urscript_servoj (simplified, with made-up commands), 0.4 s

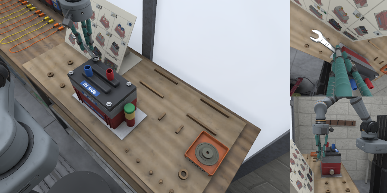R joints -62 49 28 100 -16 61 -78, 489 226 1039, -1 0 -100, 96 -27 -1, 27. Torso joints 835. Base. Camera 155 -365 1560, 46 37 -81, 65 -76 2
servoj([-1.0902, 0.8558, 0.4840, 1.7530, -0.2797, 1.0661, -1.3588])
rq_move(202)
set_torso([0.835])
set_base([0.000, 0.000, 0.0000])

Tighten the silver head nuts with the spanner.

servoj([-1.0709, 0.8622, 0.5204, 1.6872, -0.2912, 1.0875, -1.1595])
rq_move(253)
set_base([0.000, 0.000, -0.0006])
